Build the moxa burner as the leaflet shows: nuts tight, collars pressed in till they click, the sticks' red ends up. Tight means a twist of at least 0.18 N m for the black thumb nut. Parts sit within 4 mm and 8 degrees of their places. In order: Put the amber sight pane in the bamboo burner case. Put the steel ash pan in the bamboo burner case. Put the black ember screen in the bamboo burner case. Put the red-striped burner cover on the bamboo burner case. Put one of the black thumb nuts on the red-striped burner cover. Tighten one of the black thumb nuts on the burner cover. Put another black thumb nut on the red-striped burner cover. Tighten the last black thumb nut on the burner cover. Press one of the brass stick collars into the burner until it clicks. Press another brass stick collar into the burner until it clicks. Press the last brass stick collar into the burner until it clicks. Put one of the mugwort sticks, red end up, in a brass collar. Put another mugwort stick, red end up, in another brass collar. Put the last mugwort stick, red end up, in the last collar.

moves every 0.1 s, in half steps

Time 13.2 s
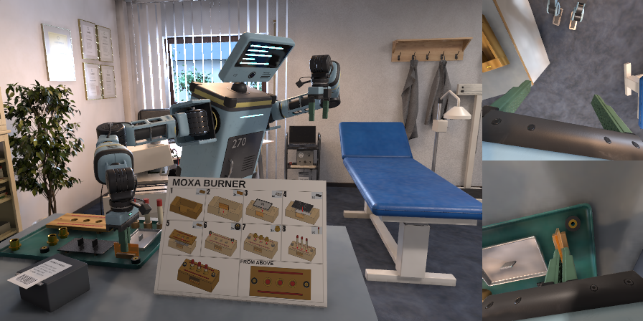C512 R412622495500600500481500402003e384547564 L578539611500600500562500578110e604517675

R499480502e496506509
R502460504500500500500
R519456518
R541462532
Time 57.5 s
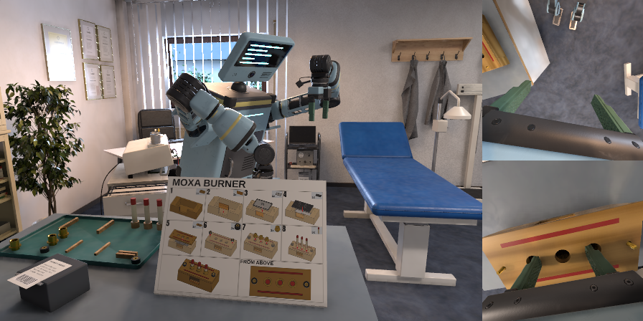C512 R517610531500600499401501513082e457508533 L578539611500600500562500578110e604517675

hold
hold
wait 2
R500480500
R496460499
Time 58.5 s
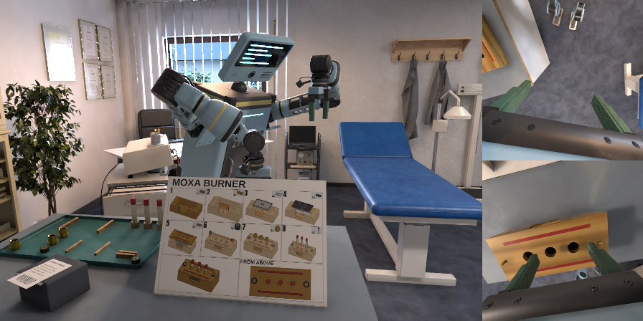C512 R507599529501600499401501513088e441504536 L578539611500600500562500578110e604517675

R403480487
R406488487500502500493e379556521
R417494489e390572522
R431498493e422544525
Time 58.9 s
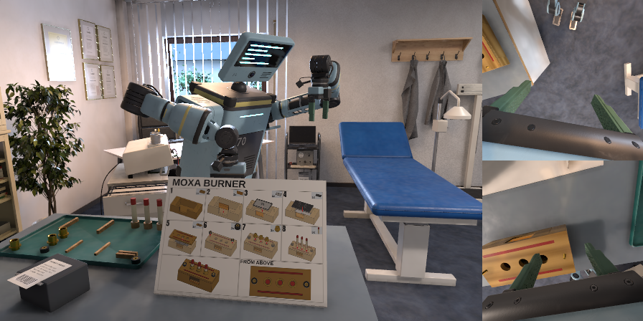C512 R487596526502600500401502514078e415515540 L578539611500600500562500578110e604517675

R441498492500498503500e457492528
R439500493500498503493e473456535
R422500488e473434547
R403500487499502502493
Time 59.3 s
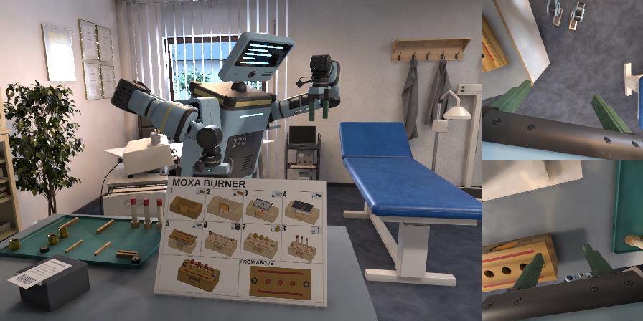C512 R473596524501600500401501512071e407508548 L579539611500600500562500578110e604517676

R395502486
R393504484502500501493
R393508484
R395508486500500500493
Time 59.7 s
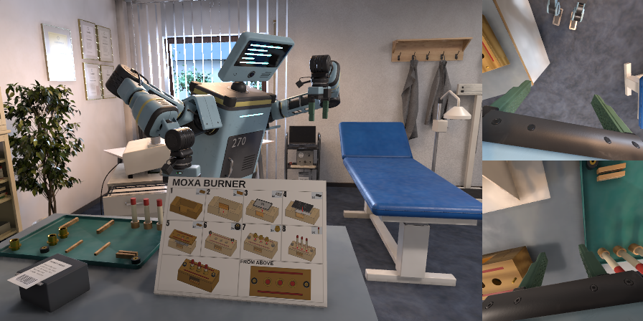C512 R450597521501600500401501513057e400498560 L578539611500600500562500578110e604517676

R393510487
R392510486500500503494
R392512486
R395514486499500502497
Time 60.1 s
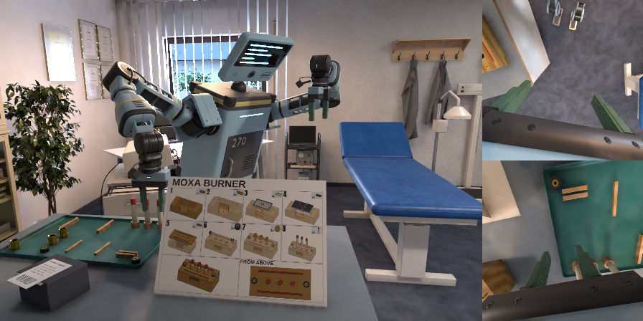C512 R426600517501600501401500513044e394496568 L578539611500600500562500578110e604517676

R396516484
R395516486e474522518
R395516486502500501500e474528516
R395518486
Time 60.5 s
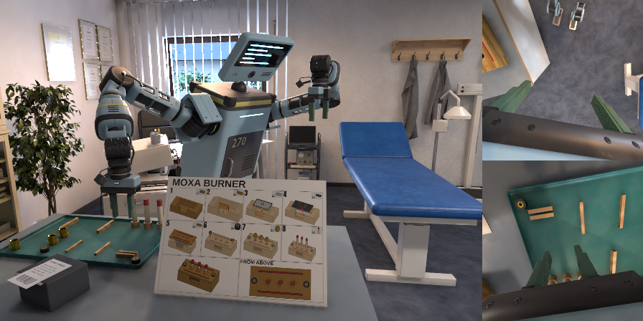C512 R403603514501600500401501513041e389501573 L578539611500600500562500578110e604517675

R396520487
R396522487
R396522487
R397524485
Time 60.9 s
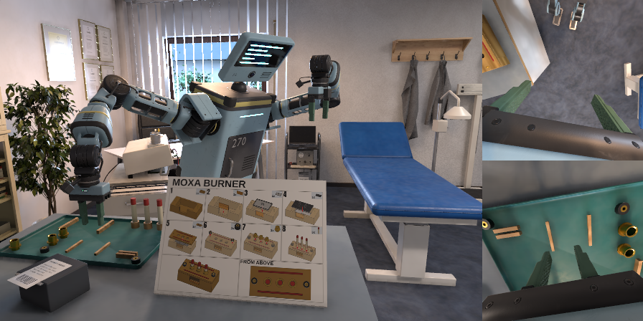C512 R380608511501600501401501513041e385508573 L578539611500600500562500578110e604517675

R397526485
R399530486
R401534488
R405536488e495576472
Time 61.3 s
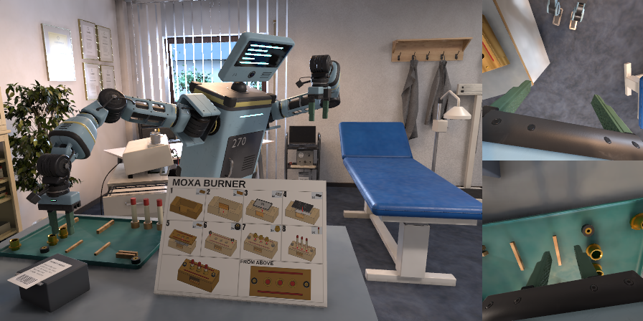C512 R358615507501600501401501513041e383521569 L578539611500600500562500578110e604517675

R424534489
R447528491
R472516495
hold
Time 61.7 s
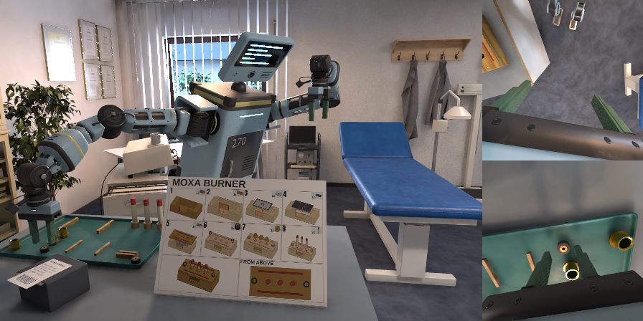C512 R345621505501600500401501513041e384533564 L578539611500600500562500578110e604517675

hold
hold
R499514502
R499528502
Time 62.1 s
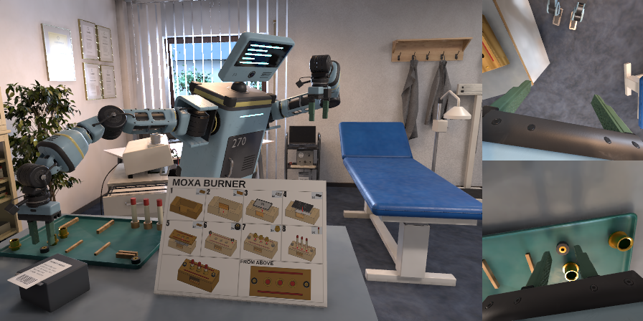C512 R345622506500600500401500513041e384534564 L578539611500600500562500578110e604517675

R500530500
R498524499
R500514500
R500504500
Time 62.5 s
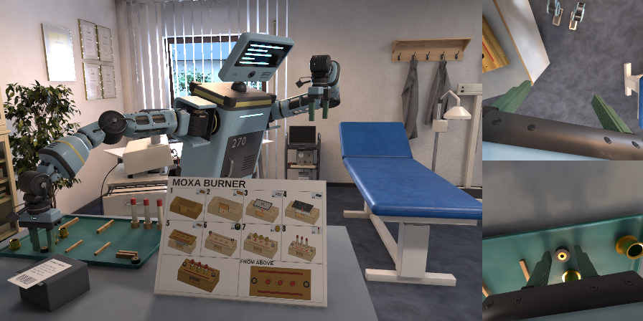C512 R345627505500600500401500513041e385538562 L578539611500600500562500578110e604517675

hold
hold
R500500500502500501475
hold
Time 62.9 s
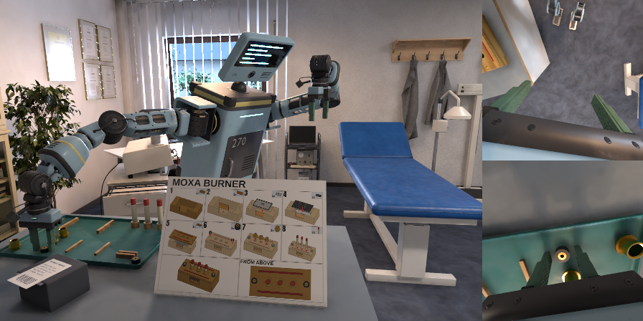C512 R345627506500600501401500513039e385538562 L578539611500600500562500578110e604517675

hold
hold
hold
hold
R512482504500500500490
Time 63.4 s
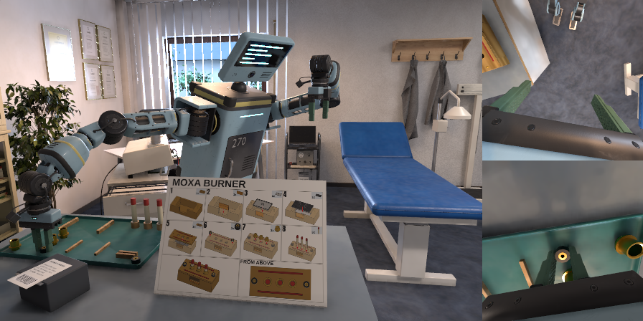C512 R345627506500600501401500513024e385538562 L578539611500600500562500578110e604517675

R527462507
R552450513
R578452514
R593456515e497424535
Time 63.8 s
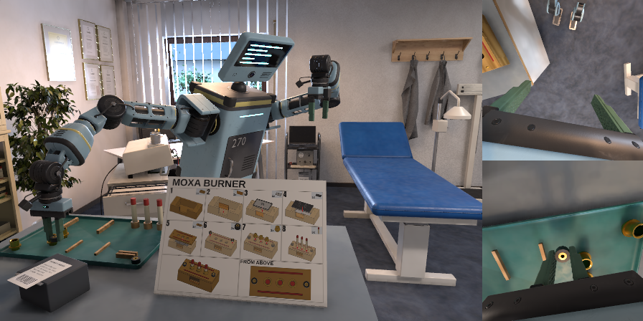C512 R356618508499600501401499513024e383522568 L578539611500600501562500578110e604517675

R600462518e502434531
R604468520
R604474520
R606476520
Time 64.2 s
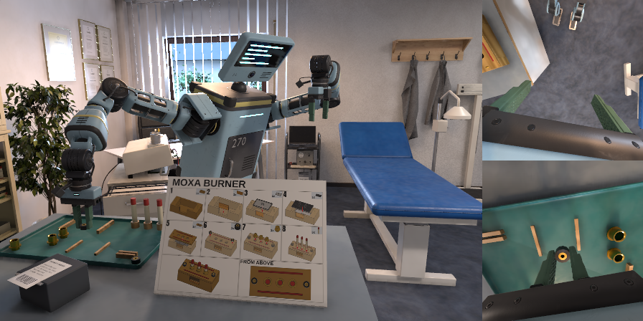C512 R378610513499600501401499513024e385508573 L578539611500600501562500578110e604517675

R608478521
R605480522e519462504
R604482520
R606484520498500499500
